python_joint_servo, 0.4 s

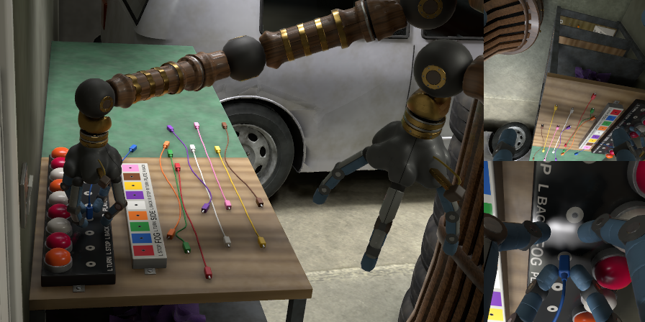R joints 20 65 -75 59 58 -90 71, 842 -144 56, 1 -5 -100, 82 -57 4, 48, tips 0 -34 179, 33 0 178, -10 33 177, -33 10 177. L joints 99 97 -84 143 -75 78 102, 395 368 322, 5 -20 -98, 53 83 -15, 195, tips 0 110 179, 110 0 179, 0 -110 179, -110 0 179. Torso joints 452. Base. Camera 891 1336 885, -23 -88 -42, -97 20 10
right.servo_j([0.346, 1.130, -1.304, 1.024, 1.012, -1.572, 1.232])
right.gripper.move(0.048)
right.move_thumb(0.000, -0.034, 0.179)
right.move_index(0.033, 0.000, 0.178)
right.move_middle(-0.010, 0.033, 0.177)
right.move_ring(-0.033, 0.010, 0.177)
left.servo_j([1.721, 1.696, -1.466, 2.502, -1.302, 1.353, 1.785])
left.gripper.move(0.195)
left.move_thumb(0.000, 0.110, 0.179)
left.move_index(0.110, 0.000, 0.179)
left.move_middle(0.000, -0.110, 0.179)
left.move_ring(-0.110, 0.000, 0.179)
torso.move(0.452)
base.move(0.000, 0.000, 0.000)

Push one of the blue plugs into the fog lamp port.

right.servo_j([0.348, 1.131, -1.299, 1.025, 1.016, -1.575, 1.230])
right.gripper.move(0.046)
right.move_thumb(0.000, -0.032, 0.179)
right.move_index(0.031, 0.000, 0.178)
right.move_middle(0.000, 0.031, 0.179)
right.move_ring(-0.031, 0.000, 0.178)
base.move(0.000, 0.000, 0.001)
